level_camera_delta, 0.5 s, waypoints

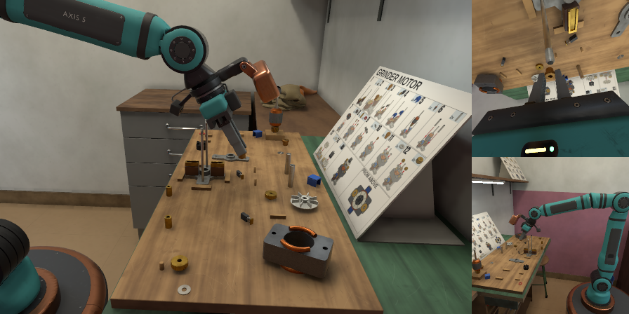R 14 239 649, 49 87 -2, 4 1 100, 20. Camera 357, 1 38 93, 100 -2 0

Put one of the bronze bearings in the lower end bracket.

R422458555501500490490
